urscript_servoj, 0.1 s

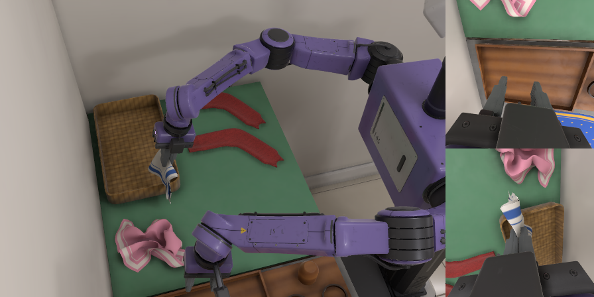R joints 97 20 91 60 -63 -101 -23, 677 -122 940, 26 2 -96, 96 8 26, 5. L joints 129 20 32 71 -24 -74 -50, 644 226 932, 17 2 -98, -98 10 -17, 44. Torso joints 649. Base. Camera 688 678 1976, -12 -61 -78, -98 19 1
servoj([1.6981, 0.3531, 1.5900, 1.0484, -1.1040, -1.7666, -0.4076]) # right
rq_move(240) # right
servoj([2.2557, 0.3468, 0.5644, 1.2391, -0.4144, -1.2909, -0.8764]) # left
rq_move(135) # left
set_torso([0.649])
set_base([0.000, 0.000, 0.0000])

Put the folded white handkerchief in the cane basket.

servoj([1.6677, 0.3431, 1.6208, 0.8521, -1.2070, -1.6496, -0.6417]) # right
rq_move(255) # right
servoj([2.2546, 0.3461, 0.5647, 1.2373, -0.4137, -1.2917, -0.8767]) # left
set_base([0.000, 0.000, -0.0004])
